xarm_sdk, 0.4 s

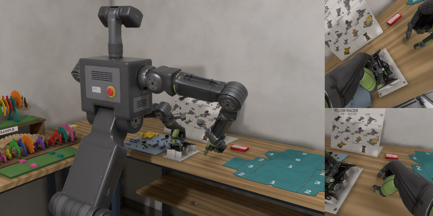R 344 -294 42, 20 56 -80, 98 -14 14, 17, tips 15 24 124, 15 69 125, 6 44 75, -10 40 66, -22 39 60. L 312 -142 49, -5 -5 -100, -100 5 5, 7, tips 18 -31 107, 18 -61 108, 6 -45 63, -10 -43 56, -22 -42 51. Base. Camera -1182 -1092 664, 80 56 -23, 57 -82 0
right.set_servo_cartesian([344.4, -293.5, 42.1, 170.3, -35.3, 87.4])
right.set_gripper_position(150)
right.move_thumb(14.8, 24.2, 124.3)
right.move_index(15.1, 68.9, 125.2)
right.move_middle(6.3, 43.5, 74.5)
right.move_ring(-10.1, 40.1, 66.4)
right.move_little(-21.7, 39.1, 60.0)
left.set_servo_cartesian([312.2, -141.8, 48.8, 177.1, -2.8, -92.8])
left.set_gripper_position(59)
left.move_thumb(17.8, -31.5, 106.6)
left.move_index(17.9, -61.0, 108.2)
left.move_middle(6.1, -45.2, 62.7)
left.move_ring(-10.0, -43.2, 55.8)
left.move_little(-21.9, -41.7, 50.7)
base.move(0.0, 0.0, 0.0)

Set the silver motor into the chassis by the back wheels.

right.set_servo_cartesian([344.5, -293.8, 42.0, 170.2, -35.4, 87.4])
right.move_thumb(14.6, 24.2, 124.0)
right.move_index(14.8, 69.3, 125.8)
right.move_middle(6.0, 43.6, 75.0)
right.move_ring(-10.1, 39.5, 65.9)
right.move_little(-21.1, 39.1, 60.4)
left.set_servo_cartesian([312.3, -142.0, 44.1, 176.8, -3.2, -92.9])
left.set_gripper_position(0)
left.move_thumb(18.0, -38.3, 102.9)
left.move_index(19.4, -52.7, 104.3)
left.move_middle(6.2, -44.8, 62.9)
left.move_ring(-10.1, -43.4, 55.7)
left.move_little(-21.1, -40.9, 51.3)
base.move(-0.1, 0.0, 0.0)
